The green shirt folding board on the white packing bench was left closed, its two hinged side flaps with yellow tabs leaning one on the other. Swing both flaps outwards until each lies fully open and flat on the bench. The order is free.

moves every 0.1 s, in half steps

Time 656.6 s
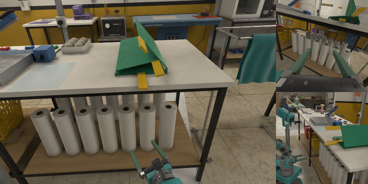C531 R502627358462513592591488540080e480599265

R500500500500500500470
R504486510502500498500
R508466526506502494500
R514442542512502490500
R519420552518504488500
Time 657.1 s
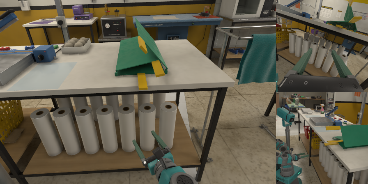C531 R505617365463509592590480538064e481598267

R521410560520506486500
R519406562522506486500
R519404560524506486500
R521404558524508488500
R517404556524508488500
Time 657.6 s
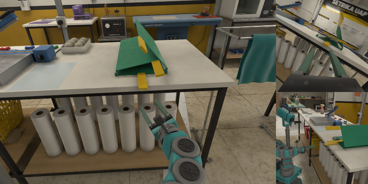C531 R509594380467498594588463530050e486593275

R513404556524508488500
R513402556524508488500
R509400556524508488500
R505402558526508488500
R501404560526508488480
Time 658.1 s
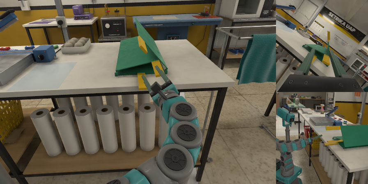C531 R512564397470481593582445515050e491587286

R491416566524506490500
R475434572520500492500
R471452566516498492500
R477468554514500494500
R482480538510500498500
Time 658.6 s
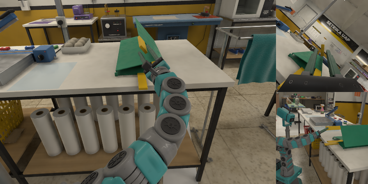C531 R506550415467470590577437508030e496584301

R490488522506500500500
R496494510
hold
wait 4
R500498498
hold
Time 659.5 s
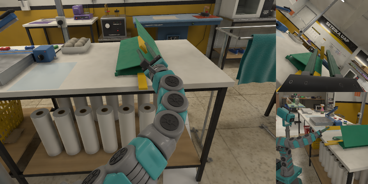C531 R505549417467469589578437506030e496584304

hold
R500498500500500500480
R500496498
R504494498500500502500
R514488498500500510500
R526482500502502516500
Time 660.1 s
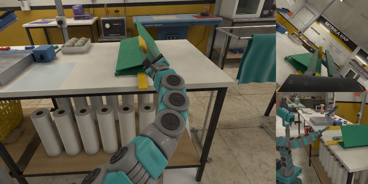C531 R508547417469467589581441506018e497584304

R542474500502502524500
R554468501500502532500
R562468501500502536497
R566472501502502538500
R568476503502502538500
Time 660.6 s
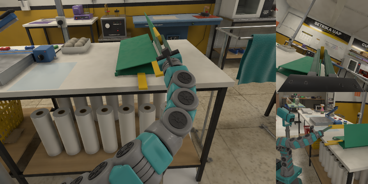C531 R522540417481460589594466505012e499584307

R568482503500502538500
R568488503500500538500
R568492503500500536500
R568498503500502536500
R566502503502502536500
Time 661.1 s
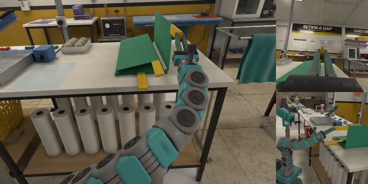C531 R541538418497456590600502504011e503584312

R568508503502502536500
R568512503500502538500
R564518503500502538500
R562522503500502536500
R560526503500502536500
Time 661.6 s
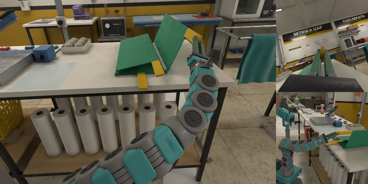C531 R562543419515458590591540504011e507585316

R560532503500502538500
R558538503500502538500
R554540503500502538500
R550544501500502538500
R546548501500502536500
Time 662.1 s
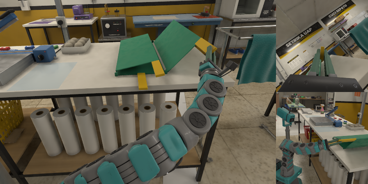C531 R578555419529467590571571503011e509586318

R544552502500502536500
R540556502500502538500
R536560502500502538500
R530562502500502536500
R526564502500502536500
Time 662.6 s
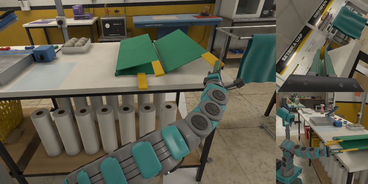C531 R588570420540478589544590502012e511588320

R522566502500502536500
R516568502500502534500
R510568500502500530500
R504556500500500524500
R500542500500500518522
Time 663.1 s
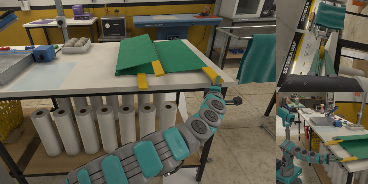C531 R592590420546493589511599502013e512589320

R498528500500502512500
R498514500500502506500
R498504500
hold
hold
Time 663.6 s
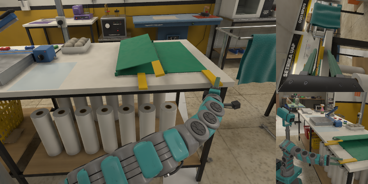C531 R592594420547495588506600502035e512590320

hold
hold
R484498484500498500515
R464496470
R438490461498496500500
R416484459496494498500
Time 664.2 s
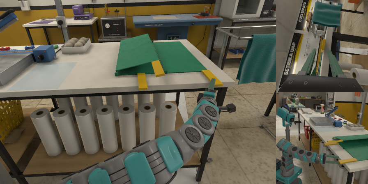C531 R584593415545495589506600502040e506589312

R400470469496492496500
R398458483498492494500
R396456493498492492500e428468475
R398452493498492490500
R398456497500490490500
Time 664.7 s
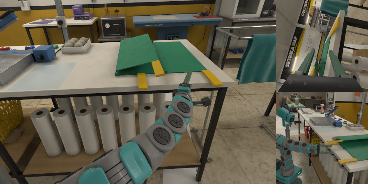C531 R553582410539493592514599501050e487582301

R398458501500490490479
R398470509498490490500
R400484519498488490500
R422498527496488492500
R448506531496490494500
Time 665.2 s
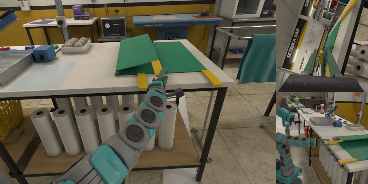C531 R528577415530492595522597501029e475581296

R468506522498492496500
R482502512498496498500
R490500506498498498500
hold
hold
hold
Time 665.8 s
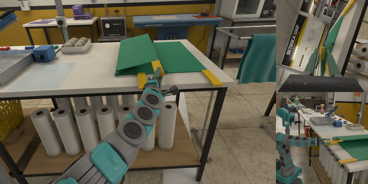C531 R524578417527493596524597501029e475581297

R500498500500500500481
R498494500500500498500
R494484500502500492500
R490470500502500484500
R482452498502500476500
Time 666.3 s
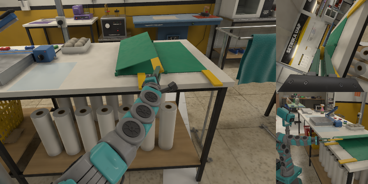C531 R523573418526490596532595501012e475581297

R474440498502500468497
R468436496502500462500
R464438496502500462500
R460442496502500462500
R456446496502500462500
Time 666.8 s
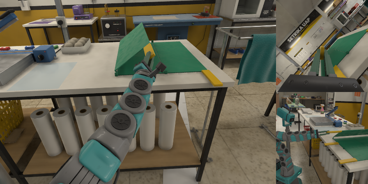C531 R514557417522481596560580502012e473578295

R452450497502498462500
R448452497502498462500
R444456495502500462500
R442460495502500462500
R442466495502500464500
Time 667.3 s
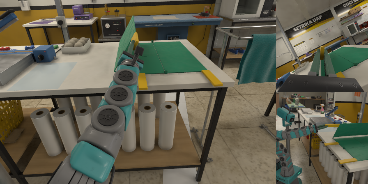C531 R497544416511473596587549504011e472577293

R440472495502500464500
R436476495502498464500
R434480495502498462500
R432484495502498462500
R432490495500498464500
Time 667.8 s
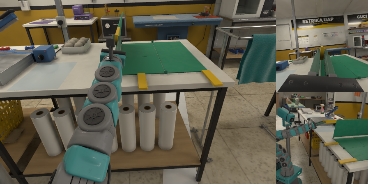C531 R478538416500470595599515504011e471577291

R432496495500498464500
R432500495502498462500
R432506495502496462500
R432510495500496464500
R432516495500496464500
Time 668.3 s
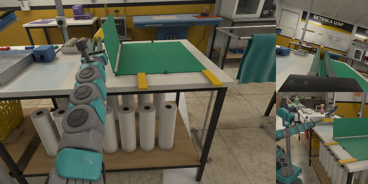C531 R459540415490471595598479505011e470578290

R432520495500496462500
R436524495500496462500
R440528495502496462500
R442534495502496462500
R444538495500494462500
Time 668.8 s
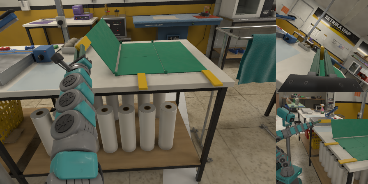C531 R442548414479476595584446505012e470579289

R446542495498494462500
R450546495500496462500
R454550495500496462500
R458552496498496462500
R460558496496496460500
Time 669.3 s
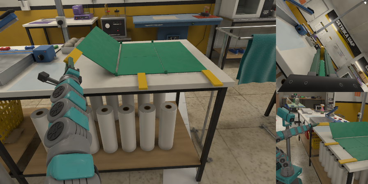C531 R430560413471483594562422505012e469581290

R464560496496496460510
R470562496494496462500
R474564496494496462500
R478568496494496462500
R484570498492496462500
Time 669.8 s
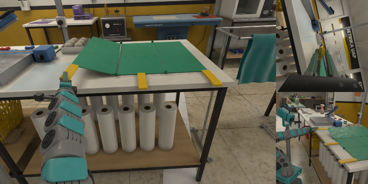C531 R420579412465498594527404508022e465582289

R492566502492496462491
R496560502494498466500
R498552500496498472500
R500540500496498478514
R502526500496500486500
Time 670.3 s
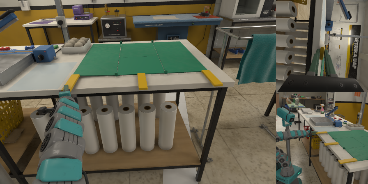C531 R419593412465511593500401512015e462583289

R502516502496500492500
hold
hold
hold
hold
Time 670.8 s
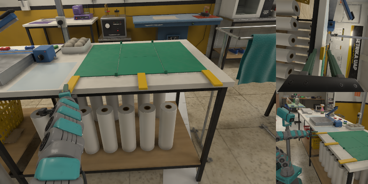C531 R419594412465514593497401513036e461582289

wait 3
R502500500
hold
hold
R492500488502496500519
R476498472502492498540
R457498452500488498540
R443500439500482498540
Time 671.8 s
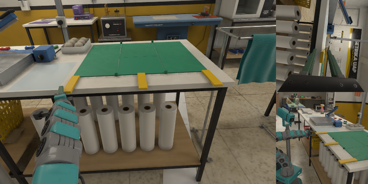C531 R414594407460513591496401512036e461583285

R441498435500480498540
R447498441500480498537
R457496452500484498500
R472494464500488498500
R486496480500492500500
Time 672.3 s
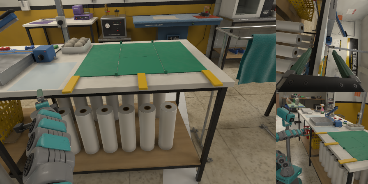C531 R401594392448514584492401511079e463586277

hold
hold
hold
hold
hold
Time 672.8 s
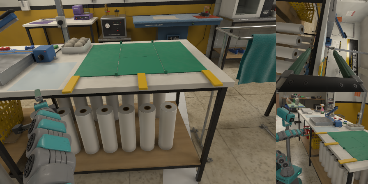C531 R400594391446513583492401511080e463587277

hold
hold
hold
hold
hold
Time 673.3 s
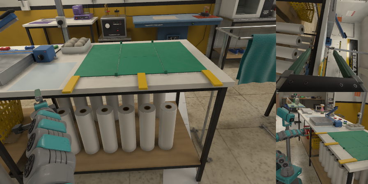C531 R400594391446513583492401511080e463587277

done
